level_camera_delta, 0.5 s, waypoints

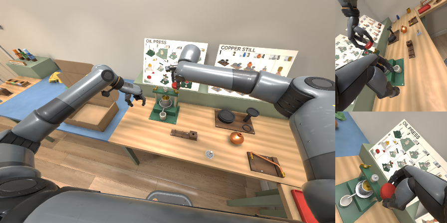R 50 389 546, 1 100 0, -20 1 98, 44, tips 17 14 124, 26 75 125, 6 74 125, -14 43 56. L -169 446 440, 0 100 0, -97 1 -25, 29, tips 17 -15 124, 26 -77 125, 6 -44 75, -13 -40 66. Base. Camera 648, 0 76 65, 100 0 0

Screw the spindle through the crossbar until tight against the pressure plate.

R439494524501501501485t503531492i499488497m500482494r500500500 L465508472498489501499i500500500m500500500r500499499 B500500500
